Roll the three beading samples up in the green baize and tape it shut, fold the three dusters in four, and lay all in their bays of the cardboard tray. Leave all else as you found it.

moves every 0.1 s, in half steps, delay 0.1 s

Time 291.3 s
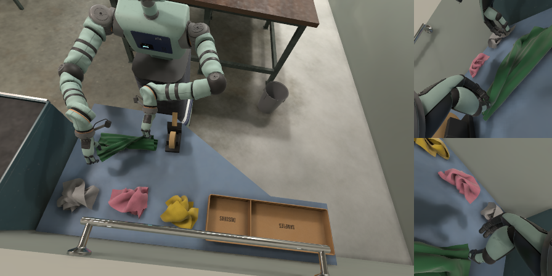C564 R408702320501600507494507400038t513514604i518565605m503565605e372671403 L456708349503598483511517598000t513463603i517452605m503457604e530648384

R494518517492472498500m500499500
R496520518492472498500
R496522518496474499500
R497522516498478500500
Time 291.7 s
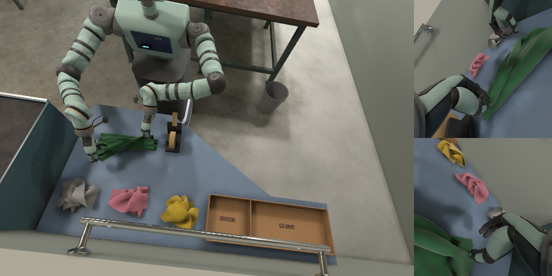C564 R406706323500600501515501401036t513515604i518564605m503564605e365677408 L456708349503598483511517598000t513463603i517452605m503457604e530648384

R497522514498484500500
R498520510500488500500
R499518506500492500500
R501516504
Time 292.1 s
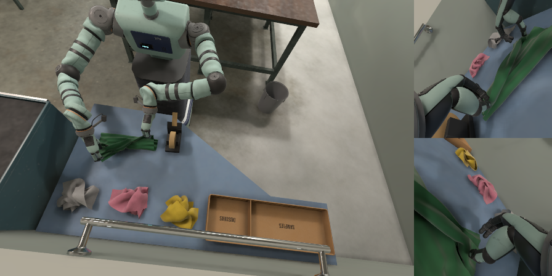C564 R406712325500600500528500404036t513515604i518564605m503564605e362680411 L456708349503598483511517598000t513463603i517452605m503457604e530648384

R501510504
R502506502
hold
hold
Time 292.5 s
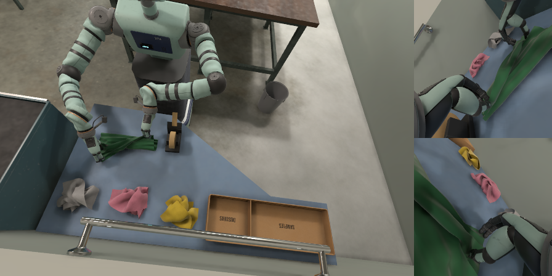C564 R406715326500600500529500404036t513515604i518564605m503564605e362682412 L456708349503598483511517598000t513463603i517452605m503457604e530648384

hold
hold
R500498502
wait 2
R502498502
hold
R499498504t500502500i500498500
R499500504t500506500i500496500m500498500
R501500504t501510499i500493499m500497500
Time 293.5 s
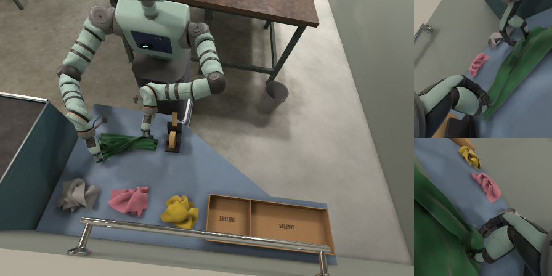C564 R406716326500600500529500404035t513516604i518563605m503564605e362682412 L456708349503598483511517598000t513463603i517452605m503457604e530648384

R501498506t501511498i500492498m500496499
R499500506t501509498i500493499m500495499
Rt500506498i500495499
R499498504t500504499m500497500
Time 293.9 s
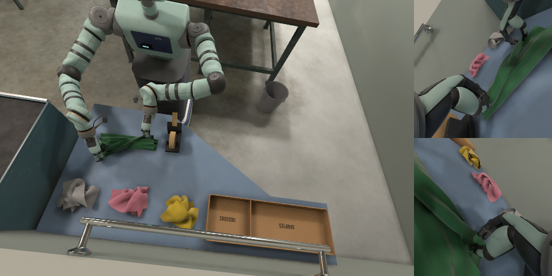C564 R405716326500600500529500404017t514527603i518555604m503559604e362682412 L456708349503598483511517598000t513463603i517452605m503457604e530648384

R499498506t500503500i500497500m500497500
R499498506
R499500506t500502500i500498500m500498500
Rt500503499i500497499m500497500
